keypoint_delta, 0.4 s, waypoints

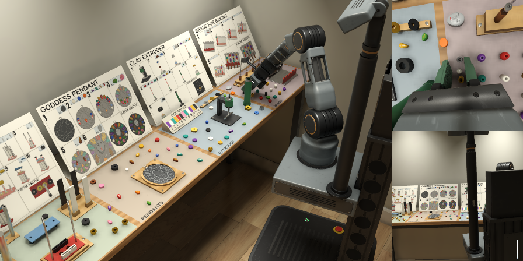R 239 1062 1934, -48 82 30, 53 0 85, 28. Base. Camera 1879, 0 56 83, 100 0 0

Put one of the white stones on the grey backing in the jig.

R500512499505499509495499493 B500500500
